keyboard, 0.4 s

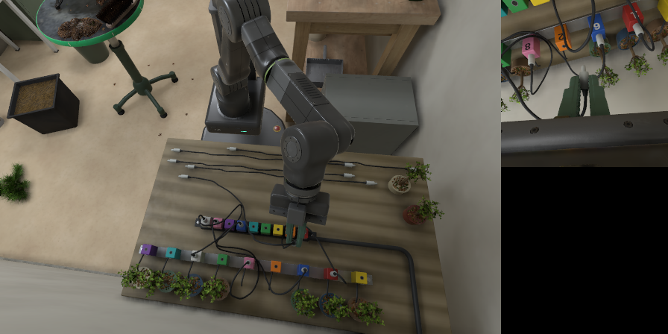R 59 571 82, -7 80 -60, 96 -11 -26, 10. Base. Camera 740, -6 91 41, 100 7 0

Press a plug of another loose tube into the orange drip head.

> a32 f47 s34 k5 q6 j7 x10
